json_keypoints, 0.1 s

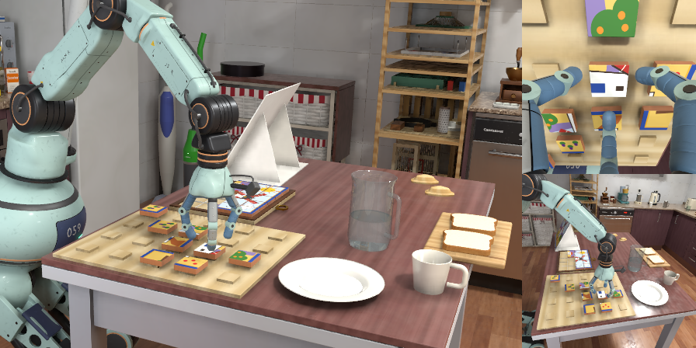R 475 -238 53, -1 0 -100, -63 -78 1, 66, tips 0 -42 147, 35 21 147, -35 21 146. Base. Camera 852 -1445 527, -22 94 -26, 97 23 4
{"arm": {"points": [475.7, -238.4, 173.0, 502.0, -205.0, 52.8, 447.5, -272.0, 53.2], "thumb": [0.0, -41.6, 146.7], "index": [35.4, 20.5, 146.6], "middle": [-35.5, 20.7, 146.5]}, "base": [0.0, 0.0, 0.000]}

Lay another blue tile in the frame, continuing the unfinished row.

{"arm": {"points": [475.7, -238.4, 169.0, 502.0, -205.0, 48.7, 447.6, -271.9, 49.2], "thumb": [0.0, -42.2, 146.8], "index": [35.6, 20.5, 146.7], "middle": [-35.1, 20.6, 146.5]}}
